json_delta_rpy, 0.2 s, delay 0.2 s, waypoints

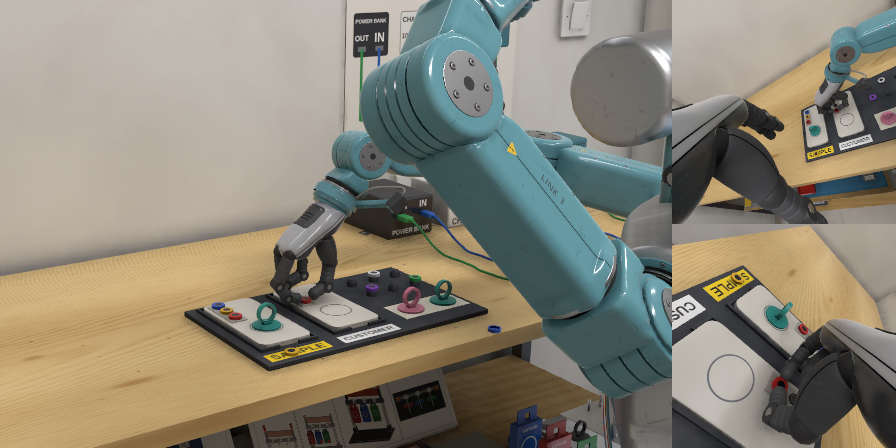R 644 19 867, 0 0 -100, 41 91 0, 5, tips 18 32 107, 18 59 108, 7 44 63. L 393 115 1167, 0 0 -100, -100 0 0, 96, tips 15 12 123, 21 -106 124, 4 -106 125. Base. Camera -90 1168 1373, 49 -83 -28, -86 -52 2

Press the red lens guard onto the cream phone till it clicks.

{"right": {"position": {"x": -1.7, "y": -1.0, "z": -12.0}, "rotation": {"roll": 0.0, "pitch": 0.0, "yaw": 0.5}, "grip": 0.01, "thumb": {"thumb_x": 0.3, "thumb_y": 6.0, "thumb_z": -3.0}, "index": {"index_x": 1.0, "index_y": -7.0, "index_z": -3.7}, "middle": {"middle_x": 0.0, "middle_y": 0.0, "middle_z": -0.1}}, "left": {"position": {"x": 0.2, "y": 0.0, "z": -0.2}}, "base": {"forward": -0.2, "left": 0.0, "turn_left": 0.0}}
